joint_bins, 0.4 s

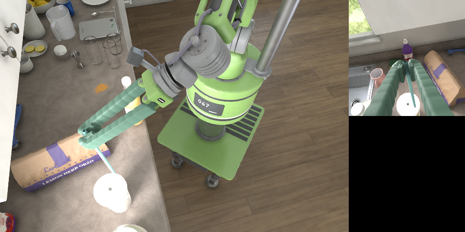R joints -8 4 112 -67 44 -83, 689 -116 470, 61 -56 -56, -70 -71 -5, 7. Torso joints 98. Camera 814 180 968, -46 -26 -85, -51 86 0

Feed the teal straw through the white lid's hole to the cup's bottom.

125 134 132 106 121 136 9 128
